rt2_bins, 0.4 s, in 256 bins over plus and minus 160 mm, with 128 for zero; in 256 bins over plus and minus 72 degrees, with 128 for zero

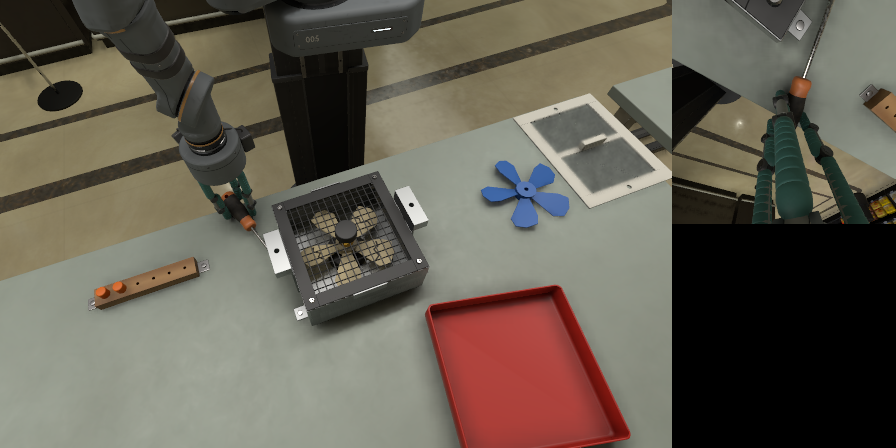R 339 -226 18, 0 0 -100, 100 -1 0, 45. Base. Camera 807 -63 687, -50 4 -86, 15 99 -4

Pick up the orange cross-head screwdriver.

0 153 110 156 128 128 128 195 128 128 128
